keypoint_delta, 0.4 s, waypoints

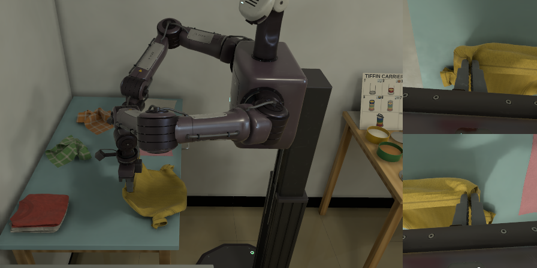R -213 880 1126, 0 100 0, -3 0 100, 4. L -208 881 933, 0 100 0, -3 0 100, 3. Base. Camera 1868, 2 57 82, 100 -4 0

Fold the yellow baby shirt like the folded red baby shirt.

R462525499499499496499500505 L462525500500500495500500504 B500500500
